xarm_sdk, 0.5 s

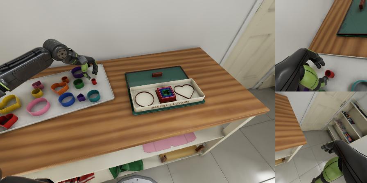R 329 -483 271, 1 0 -100, 87 -49 1, 96, tips 15 -12 123, 21 106 124, 4 106 125, -13 107 122, -28 104 102. L 566 344 70, 0 0 -100, -96 26 0, 29, tips 15 -25 124, 24 -69 125, 7 -69 125, -10 -40 65, -21 -40 59. Base. Head 10 48. Camera 98 13 516, 66 12 -75, 17 -98 0
right.set_servo_cartesian([329.1, -482.9, 270.6, 179.6, -0.2, 60.9])
right.set_gripper_position(850)
right.move_thumb(14.9, -12.0, 123.1)
right.move_index(21.1, 105.7, 124.2)
right.move_middle(4.0, 106.3, 125.3)
right.move_ring(-12.5, 106.7, 121.6)
right.move_little(-28.1, 104.4, 102.2)
left.set_servo_cartesian([566.2, 344.1, 69.8, 179.8, 0.0, -105.4])
left.set_gripper_position(258)
left.move_thumb(15.2, -24.9, 123.7)
left.move_index(23.7, -68.8, 125.3)
left.move_middle(6.6, -69.3, 125.0)
left.move_ring(-9.6, -40.5, 65.3)
left.move_little(-21.1, -39.6, 59.1)
base.move(0.0, 0.0, 0.0)
head.move(9.9, 48.3)

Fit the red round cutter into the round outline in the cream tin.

left.set_servo_cartesian([566.0, 345.6, 58.5, 179.8, 0.0, -105.0])
left.set_gripper_position(285)
left.move_thumb(15.2, -22.9, 124.0)
left.move_index(23.9, -69.7, 125.5)
left.move_middle(6.6, -70.0, 125.3)
left.move_ring(-9.6, -40.4, 66.2)
left.move_little(-21.1, -38.5, 59.7)
